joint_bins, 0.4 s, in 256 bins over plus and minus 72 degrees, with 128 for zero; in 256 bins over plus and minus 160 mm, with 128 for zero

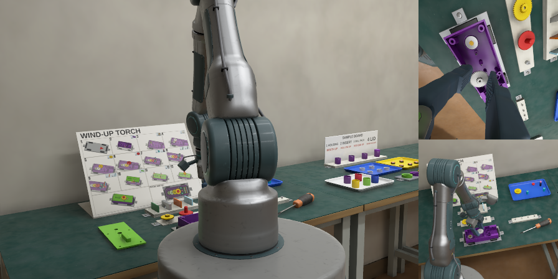R joints 31 26 132 -25 14 131, 388 -243 877, 9 -17 -98, 67 -72 18, 32. Torso joints 181. Base. Camera -517 533 1245, 75 -64 -15, -65 -76 -2

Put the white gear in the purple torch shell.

119 130 131 92 122 188 75 128 128 128 128
